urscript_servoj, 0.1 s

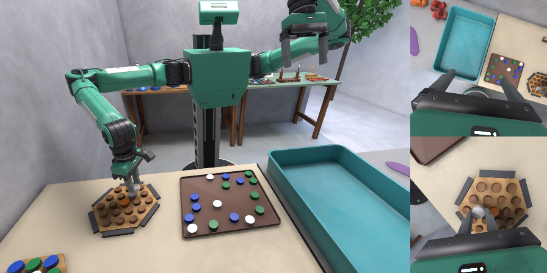R joints 98 72 -109 99 -89 79 -37, 544 -483 845, -1 1 -100, 89 -45 -1, 30. L joints 117 22 -81 86 93 -102 63, 620 58 1230, 39 1 -92, -4 -100 -3, 110. Torso joints 557. Base. Camera 1081 -391 1313, -83 26 -50, 30 95 -1
servoj([1.7112, 1.2649, -1.9009, 1.7319, -1.5534, 1.3732, -0.6417]) # right
rq_move(187) # right
servoj([2.0432, 0.3780, -1.4087, 1.5063, 1.6229, -1.7719, 1.0948]) # left
rq_move(0) # left
set_torso([0.557])
set_base([0.000, 0.000, 0.0000])

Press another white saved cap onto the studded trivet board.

servoj([1.6971, 1.3192, -1.8916, 1.6932, -1.5608, 1.3682, -0.6677]) # right
rq_move(255) # right
set_base([0.000, 0.000, 0.0002])
